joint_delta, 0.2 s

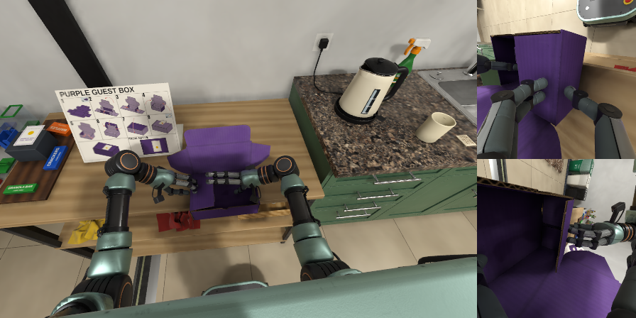R joints 6 -6 86 59 -86 -98, 467 12 898, 8 90 -42, -16 43 89, 126, tips 0 -101 127, 12 102 129, -12 102 129. L joints 11 5 93 45 -101 -81, 474 124 886, 0 -62 -78, 0 78 -62, 25, tips 0 20 145, 12 -21 147, -12 -24 148. Torso joints 780. Base. Head -7 54. Camera 120 -7 1532, 58 -7 -81, -12 -99 0

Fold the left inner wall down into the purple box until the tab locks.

R505508470521506482500t500483482i500500500m500500500 L502496496493500499498t500499500i500498501m500506499 T499 B500500500
